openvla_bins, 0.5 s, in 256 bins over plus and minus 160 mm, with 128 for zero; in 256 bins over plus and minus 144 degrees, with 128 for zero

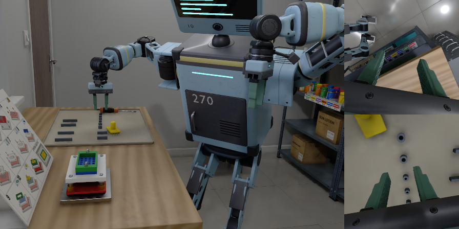R -348 -35 1565, -4 96 26, -95 5 -31, 40. L 241 -35 917, -5 97 26, -53 19 -82, 56. Base. Camera 491, 5 -96 -26

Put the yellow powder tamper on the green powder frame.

128 128 128 128 128 128 92 128 128 128 128 128 128 129 113 168 132
